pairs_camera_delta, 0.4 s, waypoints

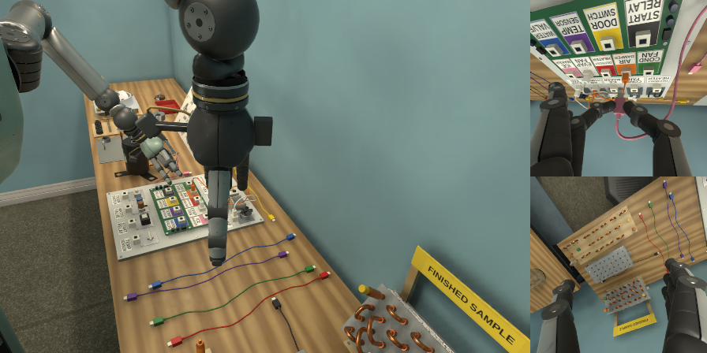R -55 45 464, -5 85 53, -2 -53 85, 126, tips 0 -75 145, 23 74 147, 0 74 147, -23 74 147. L -327 -34 1276, 56 67 49, -19 -47 86, 8, tips 0 15 143, 23 -83 143, 0 -11 144, -23 -77 145. Base. Camera 807, 5 -85 -53

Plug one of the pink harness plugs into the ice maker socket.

R: position x=+0 y=-1 z=+0 | L: position x=+95 y=+0 z=+1 rotation rx=+2.2 ry=-7.8 rz=-9.3 grip=-8 thumb thumb_x=+0 thumb_y=-24 thumb_z=-12 index index_x=+0 index_y=-2 index_z=-2 middle middle_x=+0 middle_y=+35 middle_z=-22 ring ring_x=+0 ring_y=+6 ring_z=+3 | base forward=+0 left=+0 turn_left=+0.0
